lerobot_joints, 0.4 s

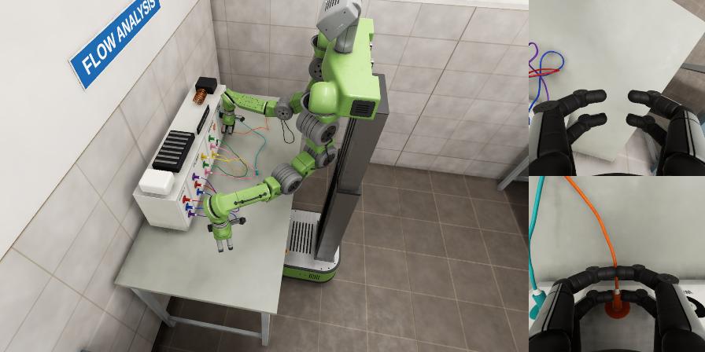R joints 8 6 34 55 146 109 47, 567 -259 53, 10 0 -99, -1 100 0, 0, tips 18 -6 131, 18 4 131, -18 11 130, -18 -11 130. L joints 46 -15 76 50 124 144 11, 375 497 193, 0 -1 -100, -40 92 -1, 26, tips 18 21 131, 18 -21 130, -18 -21 131, -18 21 131. Torso joints 847. Base. Camera 125 1012 1284, 11 -62 -78, -98 -18 0
{"right_j1.pos": 7.7, "right_j2.pos": 6.3, "right_j3.pos": 34.0, "right_j4.pos": 55.0, "right_j5.pos": 146.1, "right_j6.pos": 108.5, "right_j7.pos": 46.7, "right_grip.pos": 0, "right_thumb_x.pos": 18.1, "right_thumb_y.pos": -6.2, "right_thumb_z.pos": 130.5, "right_index_x.pos": 18.4, "right_index_y.pos": 4.4, "right_index_z.pos": 130.7, "right_middle_x.pos": -18.4, "right_middle_y.pos": 10.7, "right_middle_z.pos": 129.6, "right_ring_x.pos": -18.4, "right_ring_y.pos": -11.1, "right_ring_z.pos": 129.6, "left_j1.pos": 45.9, "left_j2.pos": -15.4, "left_j3.pos": 76.4, "left_j4.pos": 49.6, "left_j5.pos": 123.6, "left_j6.pos": 143.7, "left_j7.pos": 10.9, "left_grip.pos": 21, "left_thumb_x.pos": 18.5, "left_thumb_y.pos": 21.1, "left_thumb_z.pos": 131.0, "left_index_x.pos": 18.4, "left_index_y.pos": -21.0, "left_index_z.pos": 130.3, "left_middle_x.pos": -18.4, "left_middle_y.pos": -21.0, "left_middle_z.pos": 131.0, "left_ring_x.pos": -18.4, "left_ring_y.pos": 21.1, "left_ring_z.pos": 130.7, "t1.pos": 847.5, "forward.pos": 0.0, "left.pos": 0.0, "turn_left.pos": 0.0}

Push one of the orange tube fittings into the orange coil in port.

{"right_j1.pos": 7.8, "right_j2.pos": 5.8, "right_j3.pos": 34.2, "right_j4.pos": 55.8, "right_j5.pos": 146.6, "right_j6.pos": 108.0, "right_j7.pos": 46.9, "right_grip.pos": 15, "right_thumb_x.pos": 18.2, "right_thumb_y.pos": -20.9, "right_thumb_z.pos": 130.2, "right_index_x.pos": 18.4, "right_index_y.pos": 20.3, "right_index_z.pos": 130.2, "right_middle_x.pos": -18.4, "right_middle_y.pos": 20.4, "right_middle_z.pos": 130.2, "right_ring_x.pos": -18.4, "right_ring_y.pos": -20.3, "right_ring_z.pos": 130.3, "left_j1.pos": 45.8, "left_j2.pos": -15.3, "left_j3.pos": 76.4, "left_j4.pos": 49.5, "left_j5.pos": 123.6, "left_j6.pos": 143.6, "left_j7.pos": 11.0, "left_grip.pos": 21, "left_thumb_x.pos": 18.5, "left_thumb_y.pos": 21.0, "left_thumb_z.pos": 131.0, "left_index_x.pos": 18.4, "left_index_y.pos": -21.5, "left_index_z.pos": 130.4, "left_middle_x.pos": -18.4, "left_middle_y.pos": -21.4, "left_middle_z.pos": 131.0, "left_ring_x.pos": -18.4, "left_ring_y.pos": 21.4, "left_ring_z.pos": 130.6, "t1.pos": 847.6, "forward.pos": -0.2, "left.pos": 0.0, "turn_left.pos": 0.0}
